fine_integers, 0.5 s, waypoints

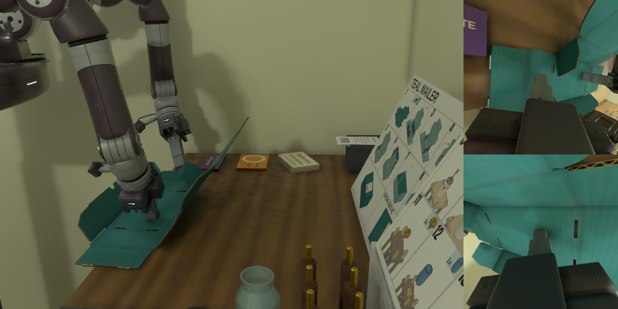R 451 -37 815, 1 51 -86, 0 -86 -51, 0. L 455 191 851, 31 -56 -77, -5 -82 58, 0. Base. Camera 769 -846 1225, -16 94 -31, 99 15 -4
45125,-3680,81500,-26082,87,-88,0,45467,19111,85051,24920,676,4101,0,0,0,0

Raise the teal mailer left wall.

44934,-3583,80275,-26191,116,-45,0,39703,22821,85414,28340,8,5843,0,2,4,4
